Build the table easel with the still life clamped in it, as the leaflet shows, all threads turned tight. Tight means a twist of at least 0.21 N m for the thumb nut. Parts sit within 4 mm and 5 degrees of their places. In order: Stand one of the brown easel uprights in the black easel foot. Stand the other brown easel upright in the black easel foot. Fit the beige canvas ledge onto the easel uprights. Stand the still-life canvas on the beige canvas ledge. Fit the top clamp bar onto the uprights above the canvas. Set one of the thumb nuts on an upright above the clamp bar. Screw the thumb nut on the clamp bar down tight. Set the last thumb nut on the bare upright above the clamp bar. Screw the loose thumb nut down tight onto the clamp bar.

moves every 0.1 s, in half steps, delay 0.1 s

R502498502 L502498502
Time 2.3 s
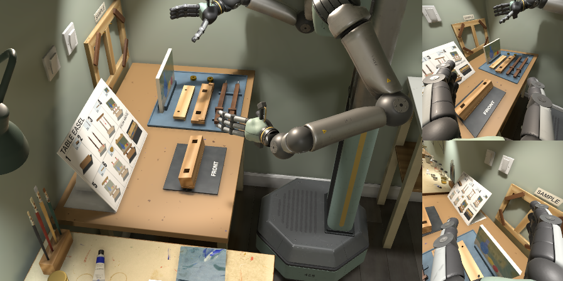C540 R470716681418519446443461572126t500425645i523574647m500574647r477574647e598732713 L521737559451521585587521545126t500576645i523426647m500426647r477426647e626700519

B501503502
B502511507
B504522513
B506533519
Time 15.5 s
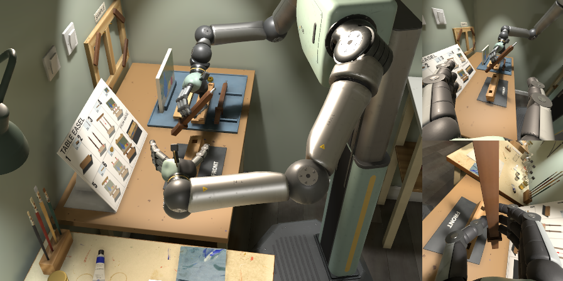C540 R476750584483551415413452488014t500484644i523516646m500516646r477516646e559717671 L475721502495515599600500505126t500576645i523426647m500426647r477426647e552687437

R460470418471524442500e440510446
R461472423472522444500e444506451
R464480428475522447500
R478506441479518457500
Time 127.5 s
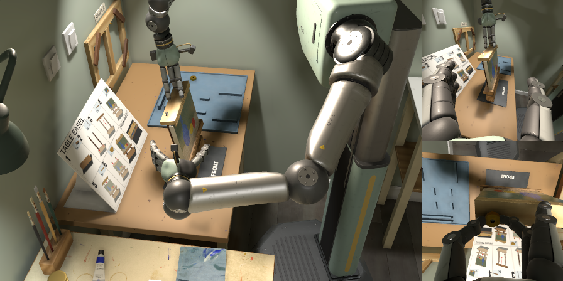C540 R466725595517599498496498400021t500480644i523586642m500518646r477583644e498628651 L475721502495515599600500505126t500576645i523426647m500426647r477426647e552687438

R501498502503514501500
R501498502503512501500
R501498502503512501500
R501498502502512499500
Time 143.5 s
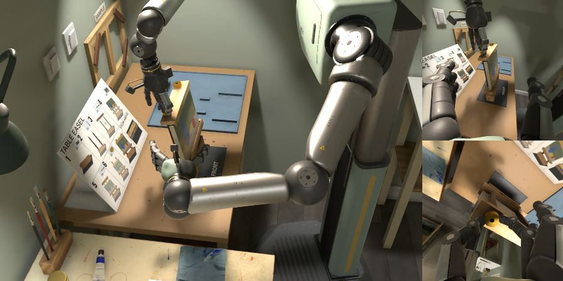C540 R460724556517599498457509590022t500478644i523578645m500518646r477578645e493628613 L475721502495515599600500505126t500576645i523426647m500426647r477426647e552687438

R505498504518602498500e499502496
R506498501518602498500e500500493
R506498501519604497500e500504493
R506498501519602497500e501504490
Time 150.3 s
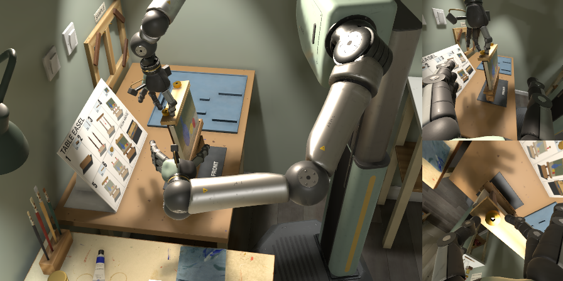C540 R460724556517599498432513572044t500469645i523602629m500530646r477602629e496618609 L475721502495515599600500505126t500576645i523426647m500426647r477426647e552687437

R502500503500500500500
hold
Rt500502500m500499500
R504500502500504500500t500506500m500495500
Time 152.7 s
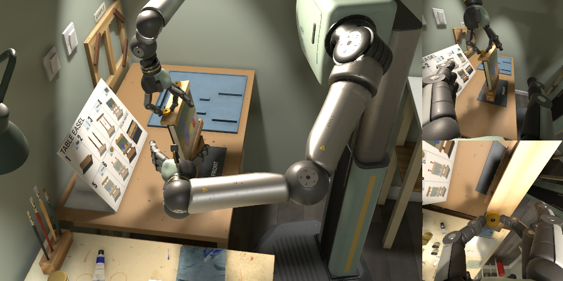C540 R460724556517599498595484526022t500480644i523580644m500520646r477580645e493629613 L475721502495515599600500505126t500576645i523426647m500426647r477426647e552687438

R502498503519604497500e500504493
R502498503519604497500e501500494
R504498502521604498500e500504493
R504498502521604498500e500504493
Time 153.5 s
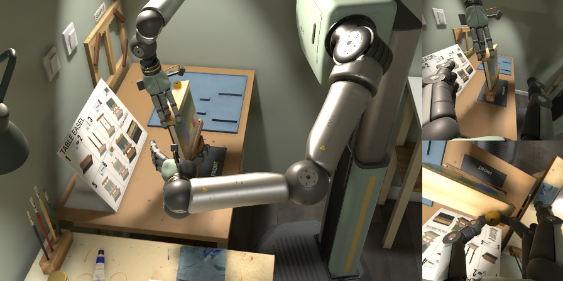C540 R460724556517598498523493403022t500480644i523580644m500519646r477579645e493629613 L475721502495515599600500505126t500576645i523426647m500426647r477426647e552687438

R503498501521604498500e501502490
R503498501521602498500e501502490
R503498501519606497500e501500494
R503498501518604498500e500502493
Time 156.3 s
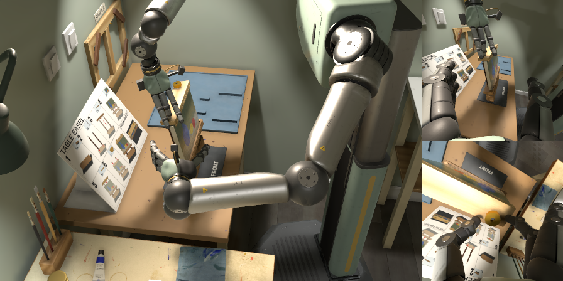C540 R460724556517599498546490412044t500468645i523599632m500530647r477602629e495621610 L475721502495515599600500505126t500576645i523426647m500426647r477426647e552687438

R504498502479396502500i500503497e499506491
R504498502481392503500e501502490
R504500502481394503500i500501499e501502490
R502498503481394503500e500504493
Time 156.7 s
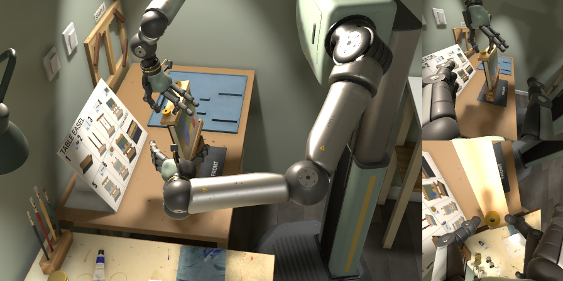C540 R460724556517598498595483472044t500468645i523602629m500530647r477602629e495621610 L475721502495515599600500505126t500576645i523426647m500426647r477426647e552687438

R502498503481394503500e498508494
R502498503479394502500
R502498503479394502500e500502493
R501498502479394504500e498508497
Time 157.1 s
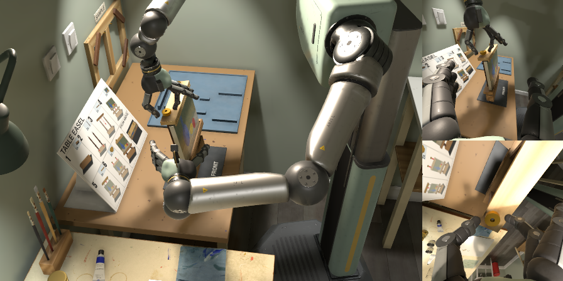C540 R460724556518598498585486551044t500468645i523603629m500530647r477603629e495621610 L475721502495515599600500505126t500576645i523426647m500426647r477426647e552687438

R502500503479394504500e498508497
R504498502479394502500e500504493
R504498502479394502500e501502490
R504500502481394503500e501502490
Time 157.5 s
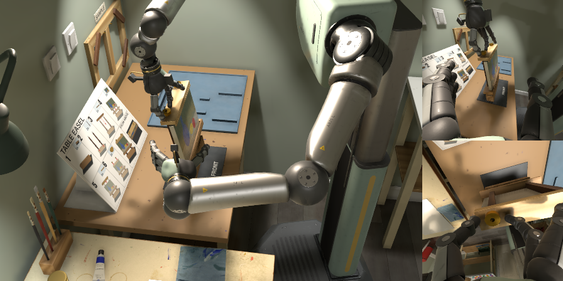C540 R460724556518598498522498598044t500468645i523603629m500530647r477603629e495621610 L475721502495515599600500505126t500576645i523426647m500426647r477426647e552687438

R502498503481396503500e500504493
R502498503481398503500e499504496
R502498503482416502500e499504496
R502498503488440501500
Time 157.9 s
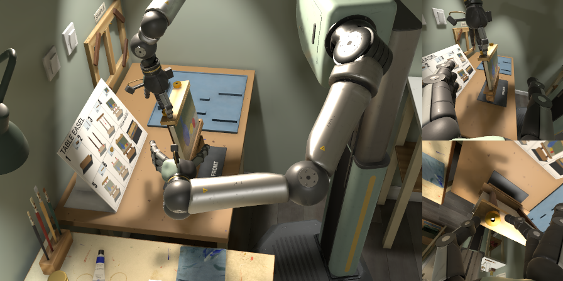C540 R460724556517598498448511585044t500468645i523603629m500530647r477603629e495621610 L475721502495515599600500505126t500576645i523426647m500426647r477426647e552687437

R502498503494468502500
R504498502
hold
hold
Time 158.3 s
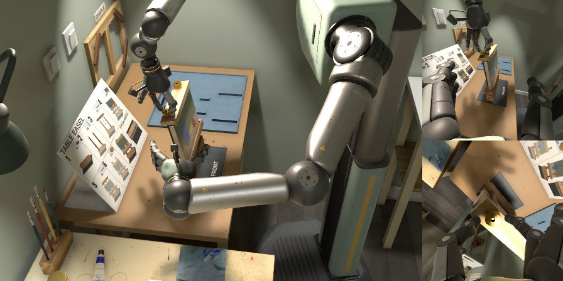C540 R460724556517598498431514571044t500468645i523603629m500530647r477603629e496620610 L475721502495515599600500505126t500576645i523426647m500426647r477426647e552687437

R502500503500504500500t500501500m500498500
R502500503502508499500t500505500m500494500
Rt500508500m500491500
R503498501500504500500t500511500m500489500
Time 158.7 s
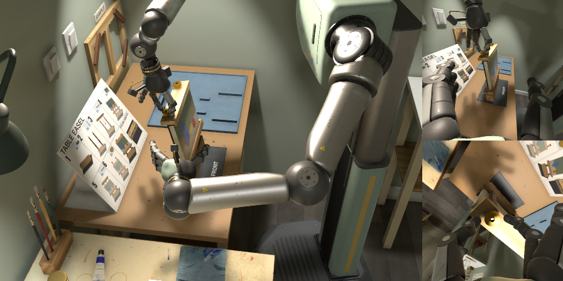C540 R460725556517598498434513574039t500470645i523603629m500527647r477603629e495620610 L475721502495515599600500505126t500576645i523426647m500426647r477426647e552687437

Rt500511500m500489500
R504498502500502500500t500507500m500499499
R504498502500502500500t500505498i500498502m500488495r500498502
R502500503501506502500t500512495i500494505m500475489r500494505
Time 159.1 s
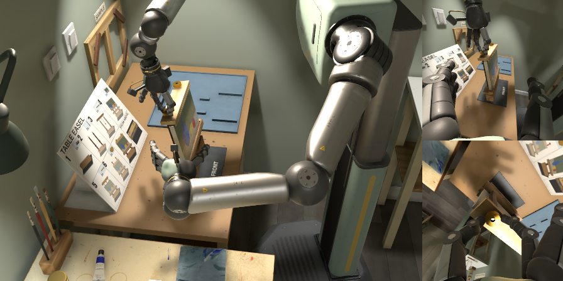C540 R460724556517598498435513575027t500478645i523603629m500522647r477602629e495620610 L475721502495515599600500505126t500576645i523426647m500426647r477426647e552687437

R502500503504524499500t500517492m500467484
R502498503509546499500t500518492i500494505m500469485r500494505
R504498502513572498500t500520492i500494505m500468485r500494505
R504498502518592498500i500493505m500469485r500493505
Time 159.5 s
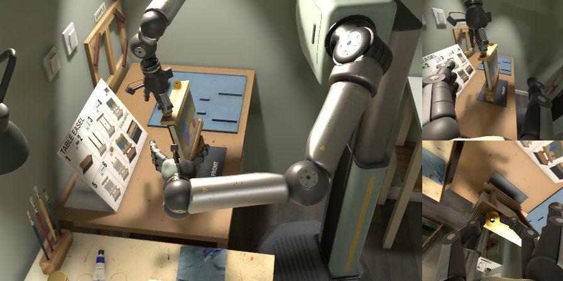C540 R460725556517598498456510589023t500479644i523596634m500519646r477596634e495622610 L475721502495515599600500505126t500576645i523426647m500426647r477426647e552687437

R503498501519604497500t500519492i500493505r500493505
R503498501519604497500i500494504r500493504
R503498501521606498500i500494504r500493504
R503498501521608498500e496518498
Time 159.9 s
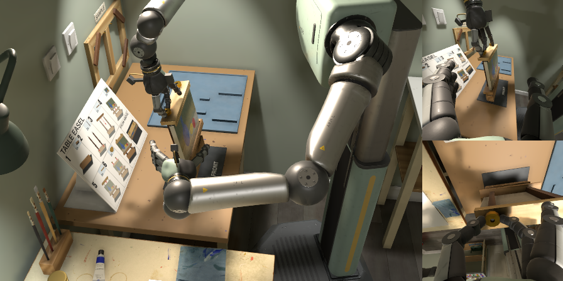C540 R460725556518598498531497595023t500479644i523589640m500519646r477588640e493627612 L475721502495515599600500505126t500576645i523426647m500426647r477426647e552687437

R503498501518606498500r500494503e499502496
R503498501518604498500
R503498501519606497500r500495502e500504493
R501498502519606497500r500496502e502496489
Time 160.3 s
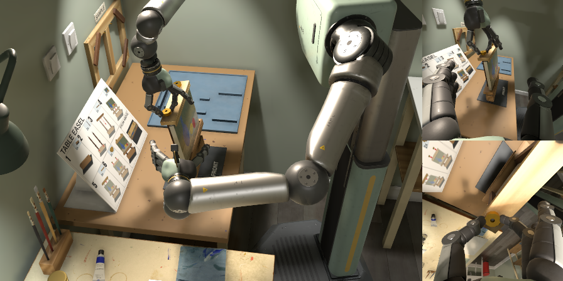C540 R460725556517598497589485543023t500479644i523585642m500519646r477581644e492630614 L475721502495515599600500505126t500576645i523426647m500426647r477426647e552687438

R501498502521604498500
R503498501521604498500e500504493
R503498501519606497500e502496492
R501498502518604498500e500502493
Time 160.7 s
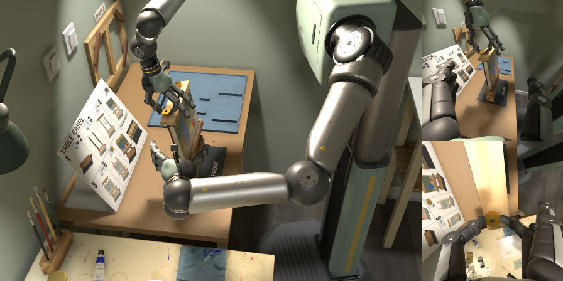C540 R460725556517598498592483465023t500479644i523585642m500519646r477578645e492630613 L475721502495515599600500505126t500576645i523426647m500426647r477426647e552687437

R501498502519604497500e500504493
R502498503521606498500e499504496
R502498503521606498500e499504496
R502498503519604497500e500504493
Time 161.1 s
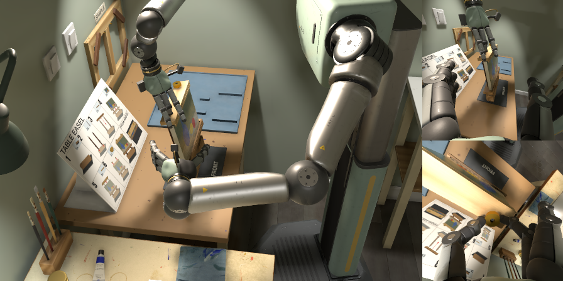C540 R460725556517598498539491408022t500479644i523585642m500519646r477578645e492630613 L475721502495515599600500505126t500576645i523426647m500426647r477426647e552687438

R502498503519604497500e500504493
R502498503521604498500e501500494
R502498503521606498500e502498492
R504498502519604497500e500504493
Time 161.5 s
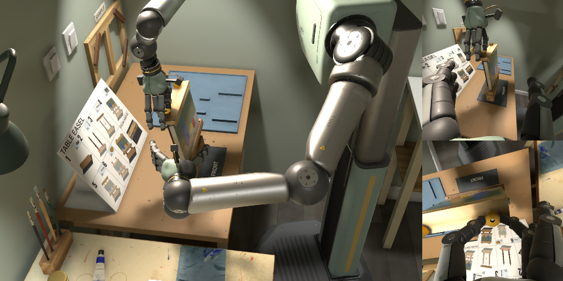C540 R460725556517598498462505408022t500479644i523585642m500519646r477578645e492630613 L475721502495515599600500505126t500576645i523426647m500426647r477426647e552687438

R504498502519604497500e499506496
R502498503518602498500e499506491
R502498503516584499500e500502493
R504498502512560499500
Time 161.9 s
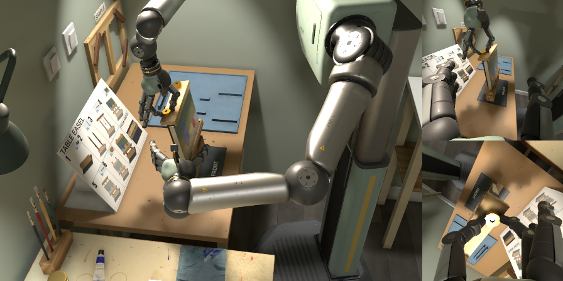C540 R460725556517598497410515460022t500479644i523585642m500519646r477578645e492630613 L475721502495515599600500505126t500576645i523426647m500426647r477426647e552687438

R504498502506532498500
R502498503502510499500
hold
hold
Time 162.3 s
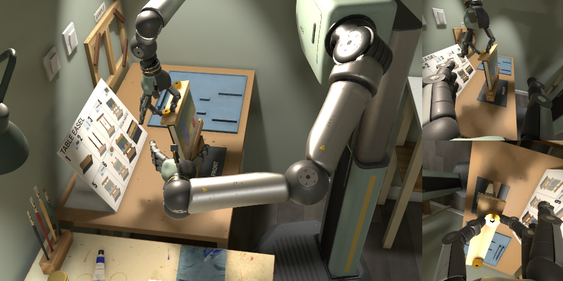C540 R460725556517598498403517480022t500479644i523585642m500519646r477578645e492631613 L475721502495515599600500505126t500576645i523426647m500426647r477426647e552687438

R504498502500504500500t500515494m500476490
R504498502500508500500t500505499m500491498
R502498503502506499500t500499500m500500501
R502498503502504499500m500501500
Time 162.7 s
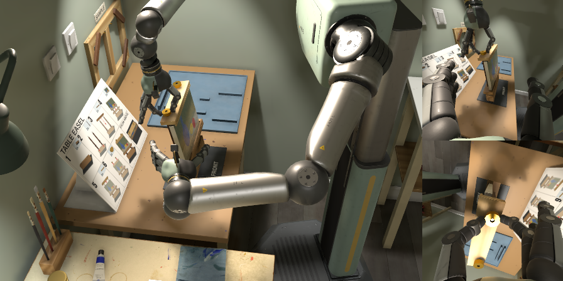C540 R460725556517598497403516483024t500478644i523585642m500520647r477578645e492631614 L475721502495515599600500505126t500576645i523426647m500426647r477426647e552687438

Rt500500499
R504500502498498501500t500500499m500500499
R504500502496478501500t500498499m500502499
R502498503491454501500t500493500i500506496m500508499r500508496
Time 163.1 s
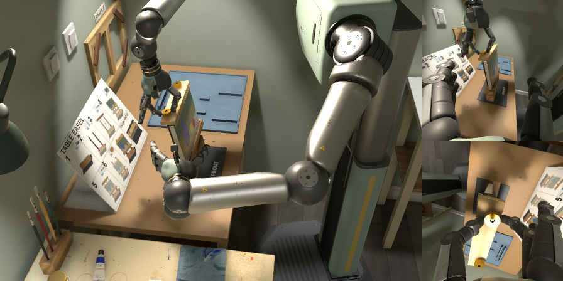C540 R460725556517598498403517482027t500476644i523585642m500521646r477578645e492631614 L475721502495515599600500505126t500576645i523426647m500426647r477426647e552687438

R502498503487426502500t500490501i500510494m500510500r500514492e507478488
R502498503481404503500t500492501i500513491m500507501r500516491
R504498502481394503500t500497501i500511491r500513491
R504498502481392503500i500507494r500511491
